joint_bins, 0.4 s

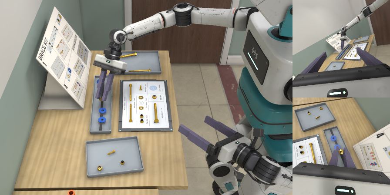R joints 80 33 -88 55 -70 55 -45, 680 -170 62, 31 49 -81, 85 -53 0, 19. L joints -27 24 27 141 100 -57 109, 364 163 214, 60 -80 -7, -77 -55 -33, 128. Torso joints 333. Camera 619 926 1017, -9 -75 -66, -100 10 2

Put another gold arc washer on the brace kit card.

130 129 128 130 128 130 130 0 128 128 128 128 128 128 128 255 128
